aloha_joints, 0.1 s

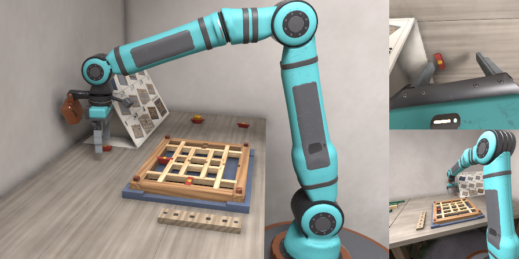R joints -2 10 101 0 70 -3, 738 26 844, 0 0 -100, -9 100 0, 100. Camera 398 1089 1264, 5 -95 -32, -100 -7 4
[-0.038, 0.169, 1.756, 0.001, 1.213, -0.053, 0.91]

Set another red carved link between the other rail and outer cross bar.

[-0.039, 0.175, 1.774, 0.001, 1.191, -0.061, 0.91]
